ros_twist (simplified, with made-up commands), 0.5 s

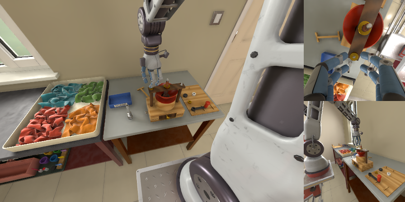R 729 86 260, 0 0 -100, -94 -35 0, 29, tips 18 -23 147, 18 23 147, -18 22 147, -18 -23 147. Camera 303 174 583, 67 -14 -73, -21 -98 0

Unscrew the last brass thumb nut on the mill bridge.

twist: {linear: {x: 0.001, y: 0.002, z: -0.059}, angular: {x: 0.00, y: 0.00, z: 0.00}}
gripper: {position: 0.009}
thumb: {thumb_x: 0.000, thumb_y: 0.018, thumb_z: 0.000}
index: {index_x: 0.000, index_y: -0.013, index_z: 0.000}
middle: {middle_x: 0.000, middle_y: -0.012, middle_z: 0.000}
ring: {ring_x: 0.000, ring_y: 0.015, ring_z: 0.000}
